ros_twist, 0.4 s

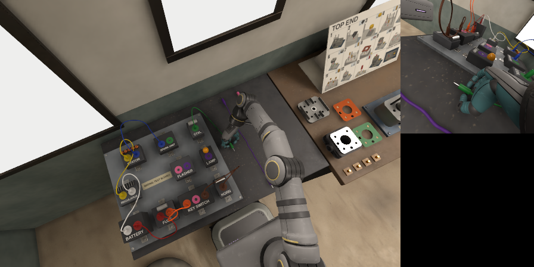R 504 -70 -2, -37 -1 -93, -3 100 0, 10, tips 14 24 90, 15 55 92, 6 37 62. Base. Camera 282 130 901, 35 -11 -93, -45 -89 -6

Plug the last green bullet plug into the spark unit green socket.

twist: {linear: {x: 0.000, y: 0.000, z: 0.000}, angular: {x: 0.00, y: 0.00, z: 0.00}}
gripper: {position: 0.002}
thumb: {thumb_x: 0.000, thumb_y: 0.008, thumb_z: 0.000}
index: {index_x: 0.003, index_y: -0.014, index_z: -0.001}
middle: {middle_x: 0.000, middle_y: 0.000, middle_z: 0.000}
cmd_vel: {linear: {x: 0.000, y: 0.000}, angular: {z: 0.000}}
